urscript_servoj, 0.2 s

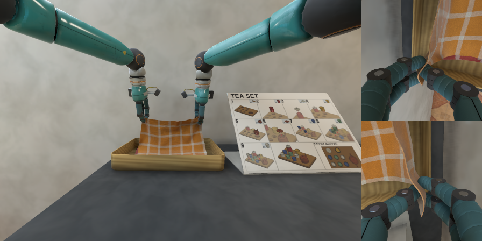R joints 120 35 -87 50 91 -72 42, 729 -84 949, 36 1 -93, 93 0 36, 0, tips 0 -8 147, 12 3 148, -12 2 147. L joints 120 47 -90 58 -87 70 -141, 727 166 957, 36 1 -93, -93 -1 -36, 0, tips 0 4 146, 12 -3 147, -12 -6 147. Torso joints 410. Base. Head 0 6. Camera 192 0 1002, 99 0 -10, 0 -100 0
servoj([2.0917, 0.6110, -1.5260, 0.8732, 1.5831, -1.2525, 0.7360]) # right
rq_move(255) # right
set_thumb([0.000, -0.008, 0.147]) # right
set_index([0.012, 0.003, 0.148]) # right
set_middle([-0.012, 0.002, 0.147]) # right
servoj([2.0925, 0.8118, -1.5777, 1.0141, -1.5125, 1.2257, -2.4561]) # left
rq_move(255) # left
set_thumb([0.000, 0.004, 0.146]) # left
set_index([0.012, -0.003, 0.147]) # left
set_middle([-0.012, -0.006, 0.147]) # left
set_torso([0.410])
set_base([0.000, 0.000, 0.0000])
set_head([0.0005, 0.1003])

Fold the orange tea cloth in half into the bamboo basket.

servoj([2.0804, 0.6082, -1.5308, 0.8745, 1.5601, -1.2199, 0.7459]) # right
set_thumb([0.000, 0.006, 0.140]) # right
set_index([0.012, -0.009, 0.142]) # right
set_middle([-0.012, -0.008, 0.142]) # right
servoj([2.0800, 0.8086, -1.5830, 1.0166, -1.5354, 1.1897, -2.4441]) # left
set_thumb([0.000, -0.008, 0.140]) # left
set_index([0.012, 0.007, 0.142]) # left
set_middle([-0.012, 0.003, 0.142]) # left
set_base([0.000, 0.000, -0.0002])
